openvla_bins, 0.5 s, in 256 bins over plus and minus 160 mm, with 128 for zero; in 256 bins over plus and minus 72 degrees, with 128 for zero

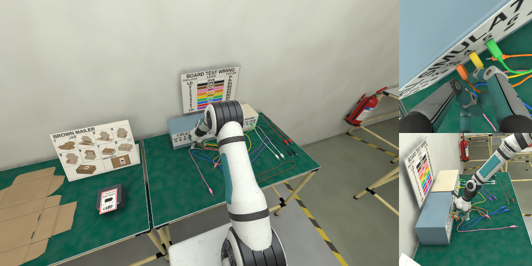R -32 47 1118, -21 33 92, 26 93 -27, 39, tips 0 28 99, 11 5 141, 16 22 109, -16 22 108, -9 5 141. Base. Camera 1732, 0 -73 -68

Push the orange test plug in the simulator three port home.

126 123 129 128 128 128 64 128 128 128 129 127 128 128 128 128 128 128 128 127 127 129 128 128 128
